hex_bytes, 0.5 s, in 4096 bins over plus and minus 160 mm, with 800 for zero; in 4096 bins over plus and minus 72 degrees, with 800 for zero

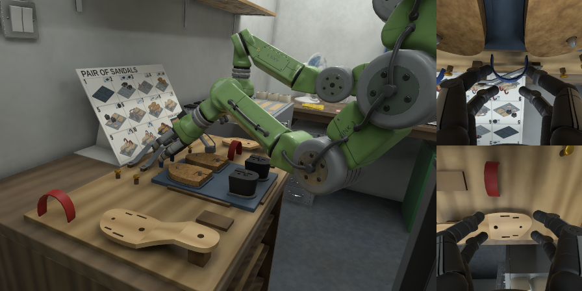R 80 252 982, 0 100 0, -91 0 41, 73, tips 19 -45 146, 18 44 146, -18 44 146, -18 -45 147. L -131 302 796, -64 71 30, -42 0 -91, 49, tips 18 32 147, 18 -33 147, -18 -24 146, -18 24 146. Base. Camera 365, 2 33 94, 100 -7 0

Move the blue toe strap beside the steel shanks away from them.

8067FB7FB8008008006D3800800800800800800800800800800800800841D1B56E800800800E298007D57F48008487E98008417E88007BF7E8800800800
